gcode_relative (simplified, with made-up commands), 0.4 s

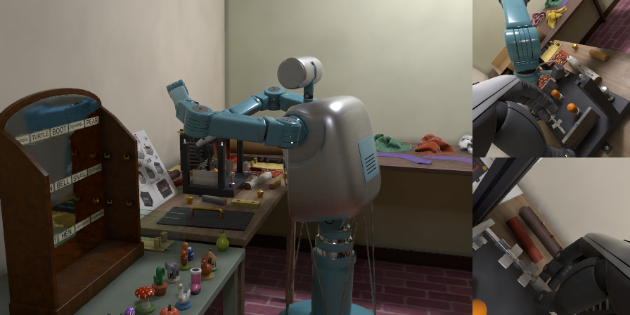R 612 -33 109, 3 -17 -98, 98 21 0, 9, tips 16 34 124, 24 58 126, 7 58 125. L 539 144 252, 0 0 -100, -1 100 0, 52, tips 15 -14 124, 24 -80 125, 7 -80 125. Base. Camera -632 1909 644, 48 -85 -22, -87 -49 0

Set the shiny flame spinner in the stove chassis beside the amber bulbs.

T1 G91 G1 X-0.3 Y-0.1 Z-13.4 A0.0 B0.0 C0.0 S0.0
T2 G91 G1 X0.0 Y0.0 Z0.0 A0.0 B0.0 C0.0 S52.1
